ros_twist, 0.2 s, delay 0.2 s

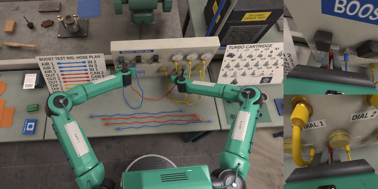R 766 -205 83, 76 -1 -65, -1 -100 0, 13. L 776 133 208, 75 -2 -67, -3 -100 0, 13. Base. Camera 152 86 1270, 37 -3 -93, -8 -100 0

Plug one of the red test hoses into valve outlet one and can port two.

right_twist: {linear: {x: 0.002, y: -0.001, z: -0.001}, angular: {x: 0.00, y: 0.00, z: 0.00}}
right_gripper: {position: 0.028}
left_twist: {linear: {x: 0.002, y: 0.000, z: 0.002}, angular: {x: 0.00, y: 0.00, z: 0.00}}
left_gripper: {position: 0.028}
cmd_vel: {linear: {x: 0.000, y: 0.000}, angular: {z: 0.00}}
